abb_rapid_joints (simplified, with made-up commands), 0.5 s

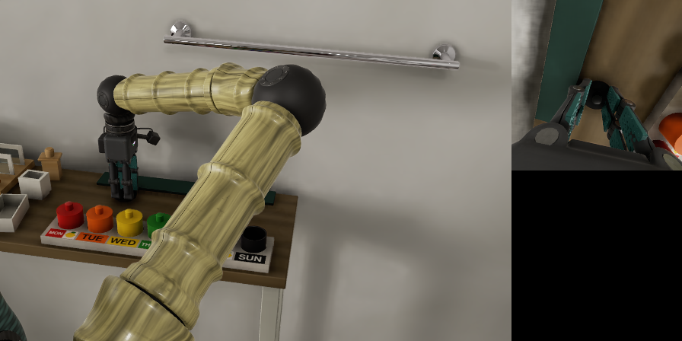R joints 119 24 60 96 -64 -72 -34, 759 -17 30, 0 0 -100, -100 -8 0, 30. Torso joints 418. Camera -300 -463 714, 87 11 -49, 16 -99 5
MoveAbsJ [119.5,24.1,60.4,96.0,-63.9,-72.3,-34.0], v10, fine, tool0;
g_MoveTo 30.4;
Set_torso [418.1];

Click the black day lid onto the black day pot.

MoveAbsJ [119.1,24.3,60.8,96.0,-64.4,-72.4,-33.8], v10, fine, tool0;
g_MoveTo 0.4;
